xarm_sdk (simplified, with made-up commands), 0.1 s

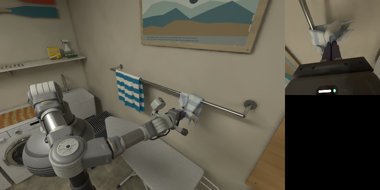R 98 -674 1396, 69 -68 -23, -16 16 -97, 7. Camera -493 -482 1831, 89 5 -46, 3 -100 -3
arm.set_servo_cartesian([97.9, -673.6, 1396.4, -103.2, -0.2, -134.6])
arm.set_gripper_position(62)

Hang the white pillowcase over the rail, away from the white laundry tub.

arm.set_servo_cartesian([121.5, -697.6, 1349.6, -101.1, -0.1, -134.6])
arm.set_gripper_position(40)
